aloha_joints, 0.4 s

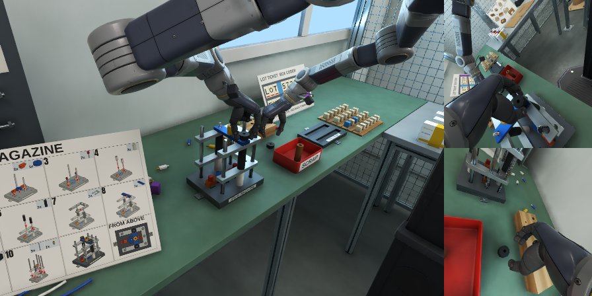R joints 53 50 -101 40 117 -44 -92, 504 -289 62, 0 0 -100, 53 85 0, 43, tips 15 18 124, 24 76 126, 6 76 125, -10 40 66, -21 39 60. L joints 30 60 -104 82 95 -54 -66, 382 0 201, 1 1 -100, 33 94 1, 25, tips 16 -27 124, 24 -67 125, 7 -67 125, -10 -40 60, -21 -39 54. Torso joints 808. Base. Camera -126 557 608, 62 -58 -52, -66 -75 5
[0.532, 1.054, -1.815, 1.432, 1.665, -0.935, -1.147, 0.26, 0.016, -0.027, 0.124, 0.024, -0.067, 0.125, 0.007, -0.067, 0.125, -0.010, -0.040, 0.060, -0.021, -0.039, 0.054, 0.918, 0.877, -1.770, 0.703, 2.038, -0.767, -1.604, 0.45, 0.015, 0.018, 0.124, 0.024, 0.076, 0.126, 0.006, 0.076, 0.125, -0.010, 0.040, 0.066, -0.021, 0.039, 0.060, 0.808, 0.000, 0.000, 0.000]

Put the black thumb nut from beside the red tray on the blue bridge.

[0.147, 1.121, -1.706, 1.033, 1.857, -1.453, -1.970, 0.10, 0.014, -0.035, 0.122, 0.023, -0.061, 0.124, 0.007, -0.063, 0.124, -0.010, -0.041, 0.057, -0.021, -0.041, 0.052, 0.918, 0.876, -1.769, 0.702, 2.038, -0.768, -1.606, 0.45, 0.015, 0.017, 0.124, 0.024, 0.076, 0.126, 0.006, 0.076, 0.125, -0.010, 0.040, 0.066, -0.021, 0.040, 0.059, 0.809, 0.000, 0.000, 0.000]
